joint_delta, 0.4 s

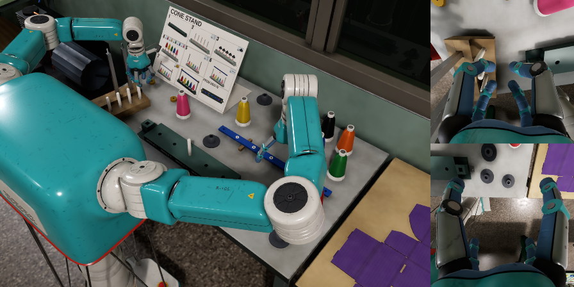R joints 80 95 -64 112 -72 96 -7, 378 -417 341, -1 0 -100, -72 -69 1, 126, tips 0 -73 123, 72 0 123, 0 72 123, -72 0 123. L joints 69 56 -69 86 -94 84 -15, 517 291 157, 0 0 -100, 52 -85 1, 32, tips 0 23 123, 23 0 123, 0 -22 123, -23 0 123. Torso joints 502. Base. Camera -266 -723 1116, 53 44 -72, 63 -77 -1

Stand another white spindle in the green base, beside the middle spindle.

Ri500500500m500500500r500500500 L486523504444506487408501t500500500i500500500m500500500r500500500
